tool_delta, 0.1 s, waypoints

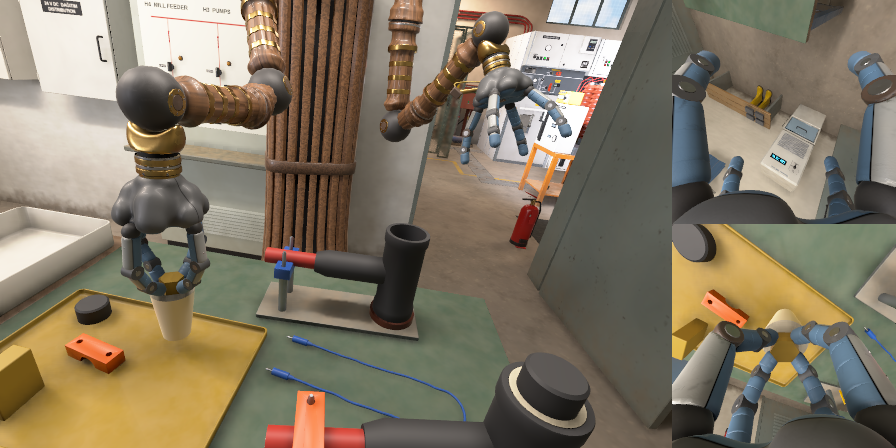R -241 348 467, 0 100 -5, 92 -2 -39, 29, tips 0 -24 177, 26 0 178, 1 25 178, -23 -1 177. L 429 133 803, 23 85 -47, -67 49 56, 195, tips 0 110 179, 110 0 179, 0 -110 179, -110 0 179. Camera 497, 4 43 90, 100 -10 0

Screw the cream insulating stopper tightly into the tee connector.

R526526452490476482485t500517491i474499485m499475485r523501487 L498500499500500500500r500500500
